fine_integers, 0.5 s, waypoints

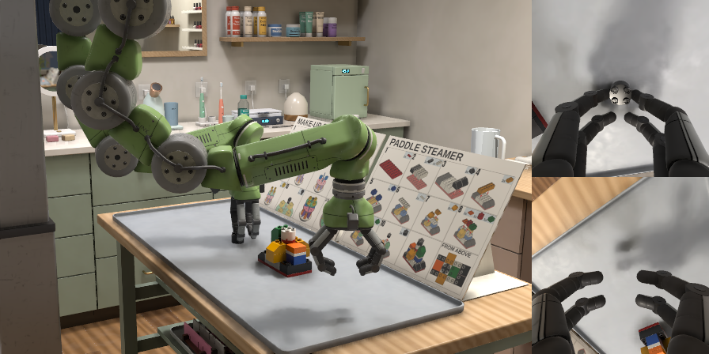R 417 -364 899, 0 0 -100, -88 48 0, 41, tips 18 -29 131, 18 29 130, -18 28 130, -18 -28 131. L 448 103 846, 1 0 -100, 26 97 0, 27, tips 18 21 147, 18 -21 147, -18 -13 145, -18 14 145. Base. Camera -311 -1339 1348, 48 85 -21, 87 -49 0
41720,-36433,89946,-15963,27054,-48,4110,1848,-2859,13052,1842,2851,13048,-1842,2791,13040,-1842,-2842,13058,44835,10260,84618,4099,31091,58,2661,1817,2119,14706,1842,-2142,14725,-1842,-1338,14468,-1842,1379,14456,0,0,0

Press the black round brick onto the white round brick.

41696,-36475,89939,-15978,27052,-74,4100,1848,-2821,13080,1842,2852,13073,-1842,2819,13050,-1842,-2870,13067,44840,10253,84736,3970,31147,36,956,1803,-1381,12833,1842,2572,11743,-1842,2282,12283,-1842,-2240,12260,63,77,0
